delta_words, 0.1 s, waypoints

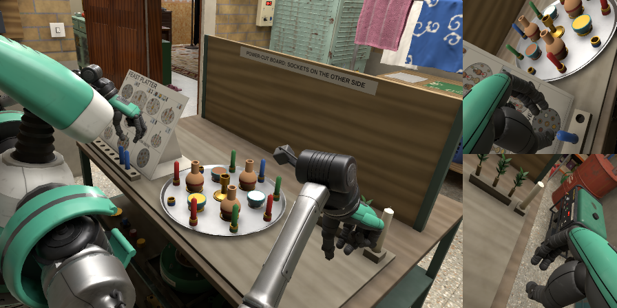R 220 412 472, 0 100 0, 83 1 56, 23, tips 15 28 124, 24 66 125, 6 66 125, -10 40 66, -22 39 59. L -296 472 1014, 0 100 0, -100 0 3, 27, tips 15 -26 124, 24 -68 126, 6 -68 126, -10 -40 66, -22 -39 60. Base. Camera 620, 3 45 89, 100 -7 0

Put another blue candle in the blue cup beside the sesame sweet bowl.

R away 1 close 1t500500500i500500500m500500500r500499500l500500500 L left 16 down 25 away 7 tipaway 0 open 1t500500500i500500500m500500500r500500499l501501500 B501500500
